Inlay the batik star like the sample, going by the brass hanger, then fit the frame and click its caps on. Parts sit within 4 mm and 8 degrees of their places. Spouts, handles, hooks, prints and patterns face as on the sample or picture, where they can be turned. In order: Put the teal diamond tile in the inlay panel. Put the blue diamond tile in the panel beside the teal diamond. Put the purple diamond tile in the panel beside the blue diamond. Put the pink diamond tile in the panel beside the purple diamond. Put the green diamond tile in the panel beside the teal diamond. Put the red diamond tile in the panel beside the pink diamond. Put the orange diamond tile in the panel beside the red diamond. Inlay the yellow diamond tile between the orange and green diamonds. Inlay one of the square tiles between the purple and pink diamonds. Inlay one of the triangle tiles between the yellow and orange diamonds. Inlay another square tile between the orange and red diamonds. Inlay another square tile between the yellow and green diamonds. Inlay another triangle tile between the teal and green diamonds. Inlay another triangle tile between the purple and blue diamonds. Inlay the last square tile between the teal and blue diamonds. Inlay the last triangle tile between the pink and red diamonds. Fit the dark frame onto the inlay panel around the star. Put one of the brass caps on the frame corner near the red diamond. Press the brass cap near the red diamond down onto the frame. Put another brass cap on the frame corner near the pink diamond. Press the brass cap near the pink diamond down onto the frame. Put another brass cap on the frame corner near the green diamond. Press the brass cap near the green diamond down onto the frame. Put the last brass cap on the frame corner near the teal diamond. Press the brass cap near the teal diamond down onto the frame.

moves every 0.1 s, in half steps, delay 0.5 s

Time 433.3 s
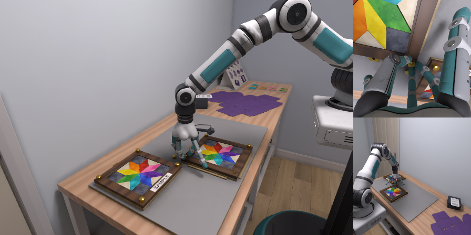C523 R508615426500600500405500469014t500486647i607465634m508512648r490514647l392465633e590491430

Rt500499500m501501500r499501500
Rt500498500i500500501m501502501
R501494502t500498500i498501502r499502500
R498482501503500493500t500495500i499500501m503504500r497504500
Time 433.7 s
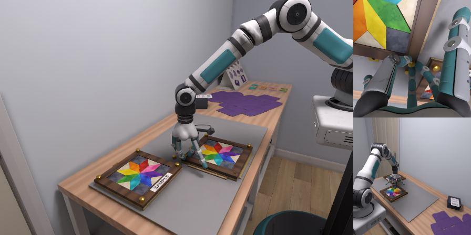C523 R508615426500600500405500469014t500486647i607465635m508511647r490514647l392465633e590491430

R492474498505500485500t500495500i503499498m504505499l498499498
R475484494505500478500i505498495m503504499r499502500l497499497
R463498492508500474500i504498496r500500499l496499496
R473506493508500479500i504499497m501501500
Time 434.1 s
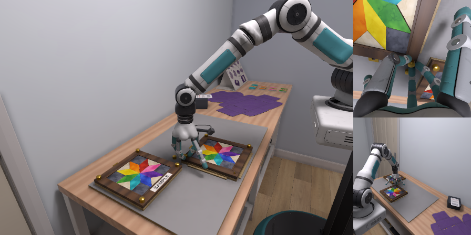C523 R508615426500600500405500469017t500484647i608465634m509513648r489515647l392465633e590491430

R492508498504500488500r501499500
R503510501501500495500
R505516501i503499497
R505522501
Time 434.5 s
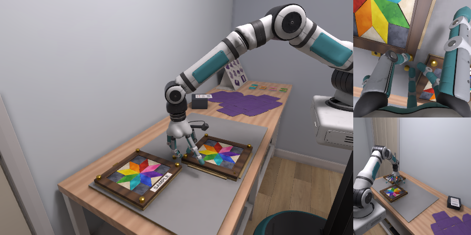C523 R504612426513599504406513469027t500479647i608465634m512517647r487518647l390464632e586497428

R505526501l499500500
R505530501
R504532500t500497502
R504532500
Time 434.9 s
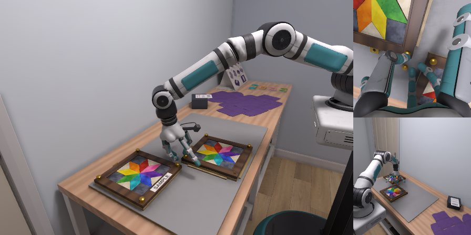C523 R501614425522597507407523470026t500480646i611464631m513518647r487517647l388464629e580508427

Rt500497503
R505532501t500497504
Rt500496504
R505530501t500493504m501502500r498502500
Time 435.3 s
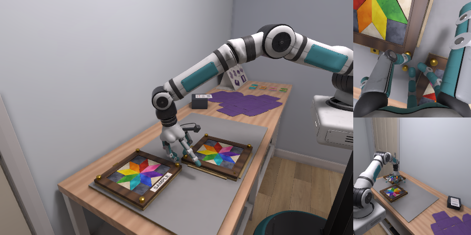C523 R502614425522597508408524470025t500481645i613464629m513518647r488517647l387464629e579510427

R505520501t500489504m503504500r497504500
R505504501t500488504
R505490501496500509500t500488504
R507476503496500512500t500489503
R503476510495500515500t500496501
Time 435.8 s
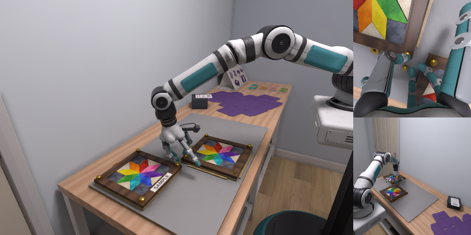C523 R502614425523597508408524470026t500480645i613464629m513518647r488517647l387464629e579511427

R497488518495496515500t500504498
R488496531494492518500t500506498
R480498540494490520500t500505498
R482498536494492518500
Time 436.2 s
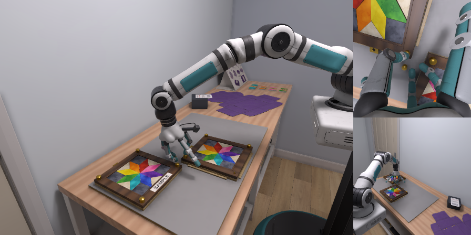C523 R501614425521597507407522470037t500472648i613464629m515521647r485520647l387464629e580508427

R490498522494494513500
R497498511
R500498504
R503498501501500502500
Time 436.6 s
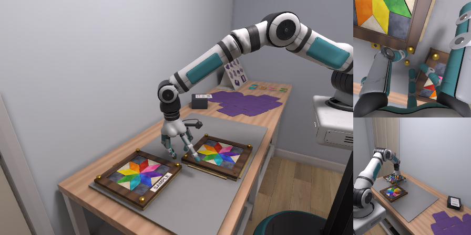C523 R500611429510599504406511466038t500471648i613464629m515521647r485521647l387464629e584501430

R503498501
hold
hold
hold
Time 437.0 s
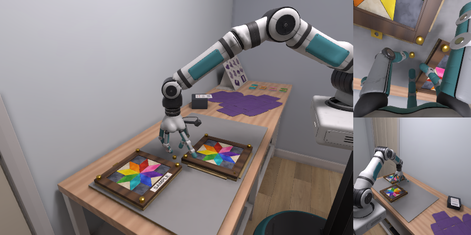C523 R496611434500600500408500462037t500473647i613464629m515521647r485521647l387464629e585498433

R503516501t500504500m498497500r502497500
R503534501t500506500m497495500r504495500
R503542501m497495500
R503536501t500506500m496495500r504495500
R503524501t500506499m496495499r504495499
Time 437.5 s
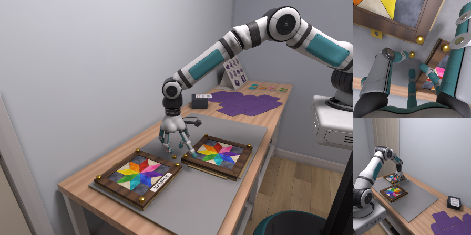C523 R496611434500600500408500462037t500473647i613464629m515521647r485521647l387464629e585498433

R501512502t500506500m496495500r504495500
R503504501t500506500m496495500r504495500
Rt500505500m497496500r503495500
Rt500500499r501498499
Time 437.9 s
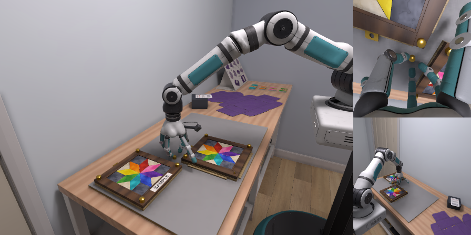C523 R496618434500600500408500462028t500478647i613464629m513518647r487517647l387464629e583501433

Rt500502498i499500501m499498498r502497498l501500501
Ri497501503l502500502
Ri496501503r501499499
R503496501i497501502l502501502
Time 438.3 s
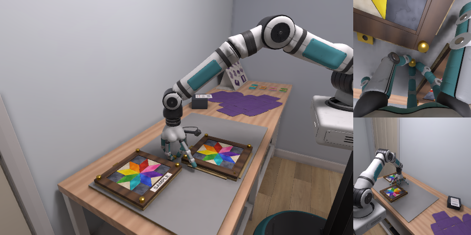C523 R496622434500600500408500462015t500484647i613464629m509513647r491513647l387464629e582503433

R503484501
R503468501i499500501
R511454495
R523444488499500498500
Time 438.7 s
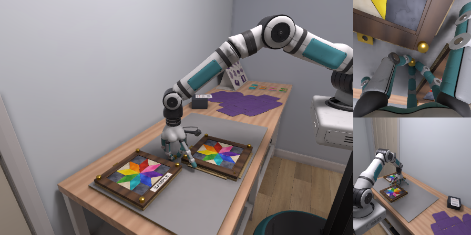C523 R496622434500600500408500462014t500484647i612464630m509512647r492511647l388464630e582503433

R545450475499502498500
R568462461
R586478450500504500500
R597492443500504500500
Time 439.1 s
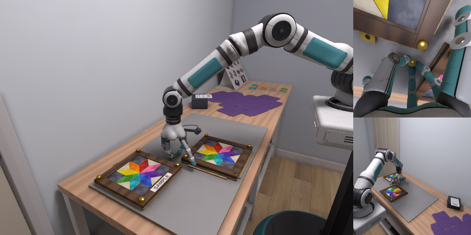C523 R496619434500600500408500462014t500484647i609465632m509512647r491512647l389464631e583501433

R602498440500504500500
R602498440499504498500
R602500440499504498500
R600502441499504498500
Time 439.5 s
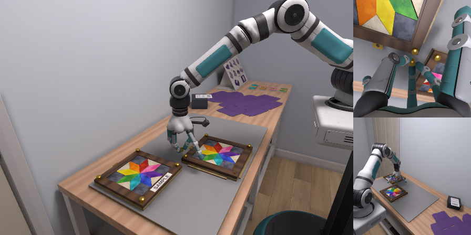C523 R505609428500600500407500463014t500485647i608465633m509512647r491512647l389464631e591490431

R592504447499504498500
R578504455500504500500
R554504469m499499500r502498499l501500501
R532502483
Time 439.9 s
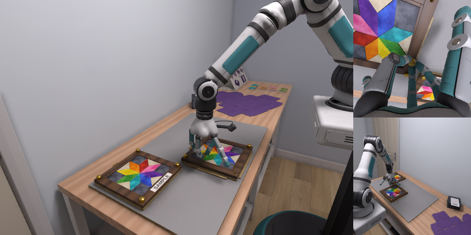C523 R527608415500600500406500466014t500485647i608465634m509512647r491512647l389464631e603477425

R516500495
hold
R503498501497500499500
hold
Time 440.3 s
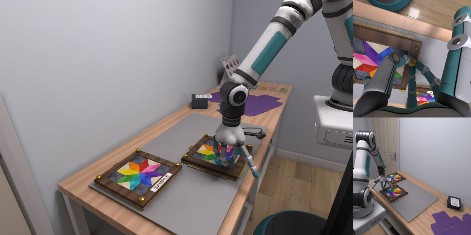C523 R547609403500600501405500469014t500485647i608465634m509512647r491512647l389464631e613470420

hold
R500506496
R498516492
R499516494
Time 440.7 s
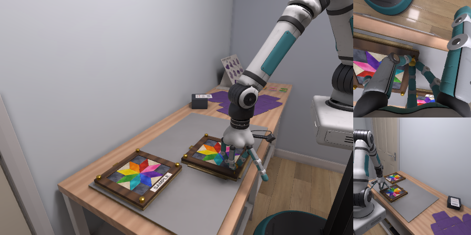C523 R551610401500600500405500469014t500485647i608465634m509512647r492512647l390465632e615469419

R502510499
R503506501501502502500
R504506502
R503506501500500500500
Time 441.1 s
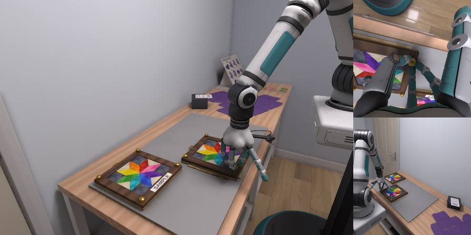C523 R551610401500600499405500469014t500485647i608465634m509512647r492512647l390465632e614469419

R503506501
R503504501
hold
hold
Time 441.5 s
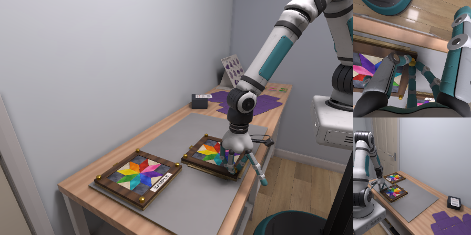C523 R550613400500600500405500469014t500485647i608465634m509512647r492512647l390465632e612471418

hold
hold
hold
hold
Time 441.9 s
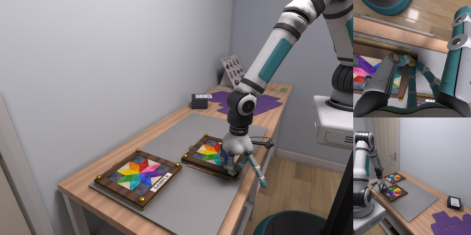C523 R550615400500600500405500469014t500485647i608465634m509512647r492512647l390465632e611472418

R504496500
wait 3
R503500501t500501500r501498499
Rt500499500m500499500r500499500
R503500501m500501500r500501500
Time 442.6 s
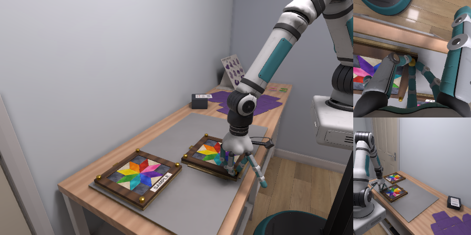C523 R550615400500600500405500469014t500485647i608465634m509512647r492512647l390465632e611472418

Rm501501500r500501500
Rt500499500m501502500r499501500
R503494501502500499500t500498500m502502500r499501500
R497484499503500493500t500495500m503504500r497505499
R491476496503500486500i502499498r497505499l498499498
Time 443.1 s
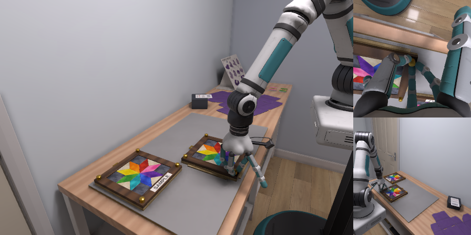C523 R550615400500600500405500469015t500484647i608465634m509512647r491512648l390465632e611472418

R474484492507500477500i504499497r497504499
R465498489509500473500t500499500i504499496r499502500l498499498
R476506491506500480500i503499497l498499498
R493508500504500488500m500500499
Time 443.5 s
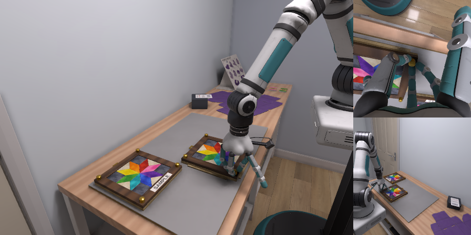C523 R551615400500600500405501469018t500483647i608465634m510514647r490513648l390465632e611472417

R504512502r500499500l498499498
R505516501i501500499
R503522501
R503526501l499500499
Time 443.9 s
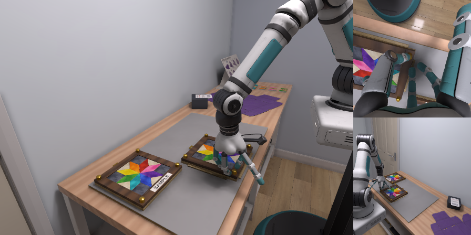C523 R546612398516599505406517470027t500479647i611464631m512517647r487518647l390464631e604477415

R503530501
R503532501
hold
Rt500500502
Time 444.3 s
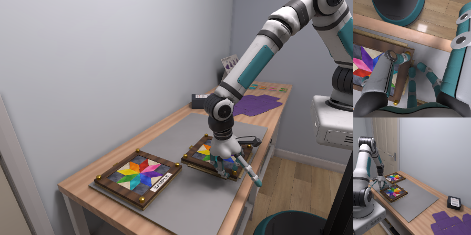C523 R545614398522597507407523470026t500480646i612464629m512517646r488517647l388463630e601481414

Rt500500503
hold
R505528501t500496503m502503500r498503499
R504516502t500491503m504506500r496506500
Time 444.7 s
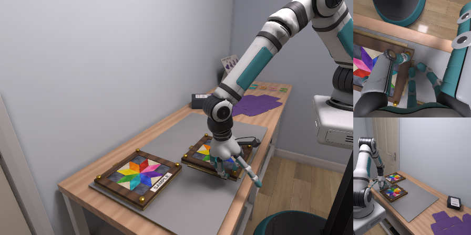C523 R545614398523597508408524470026t500479645i613464629m512517646r488517647l388464630e600482414

R503502501t500486503m506508500r494508500
R505488501496500509500t500481502m507509500r493510500
R508470502494500513500t500477501m507510500r493510500
R505448504495500515500t500487499m507510500r493510500
R505432504495500515500t500493498m507510500r493510500
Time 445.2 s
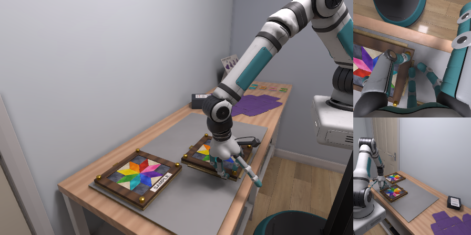C523 R545614398523597508408525470027t500479646i613464629m513518646r487518646l389464631e599483414

R508410502494500518500t500495499m508510500r493510500
R516392504494500520500t500493499m508510500r493510500
R530402507494500518500t500490500m508510500r493510500
R543428513496500512500t500491500m506509500r493509500
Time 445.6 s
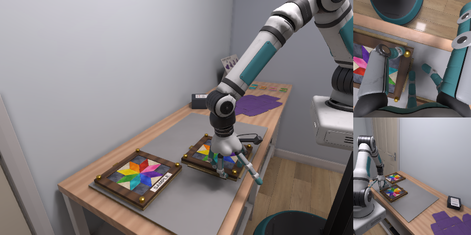C523 R545610398518598506407518470058t500458648i613464629m520528646r480528646l389464631e603479415

R552462515
R557488517
R556500515
R548500513
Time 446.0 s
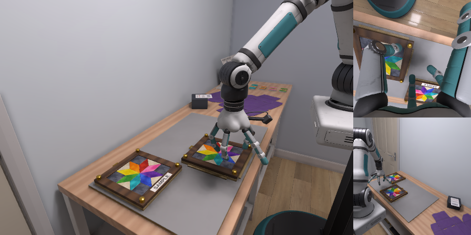C523 R547590398504600501405504469082t500450646i613464629m529539646r472539647l389464631e619466420

R534498510
R521498508
hold
hold
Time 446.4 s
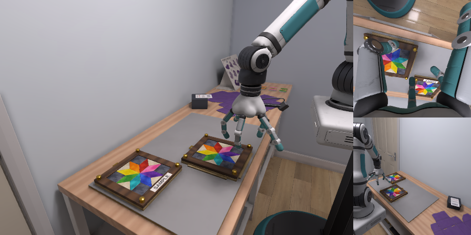C523 R558583402500600500405500469099t500443647i613464629m533546646r466547647l389464631e635459424

hold
hold
hold
hold
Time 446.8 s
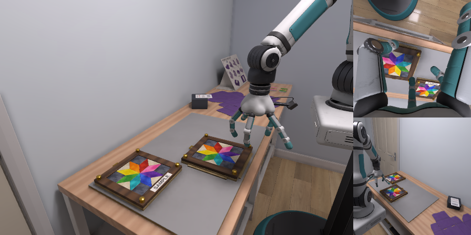C523 R564583403500600500405500469099t500443647i613464629m534547646r466547647l389464631e641457426

R503500501
hold
hold
hold
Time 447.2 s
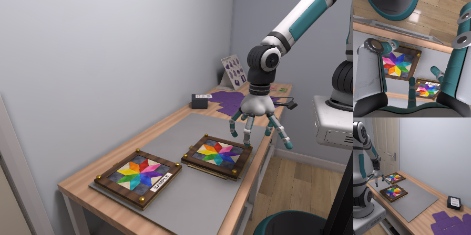C523 R564583403500600500405500469099t500443647i613464629m534547646r466547647l389464631e641457426

hold
hold
hold
hold
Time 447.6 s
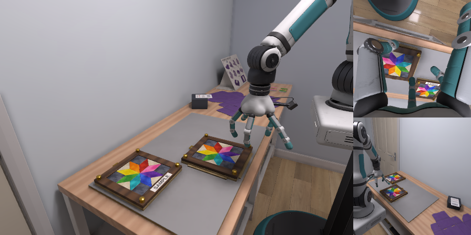C523 R564583403500600500405500469099t500443647i613464629m534547646r466547647l389464631e641457426

done
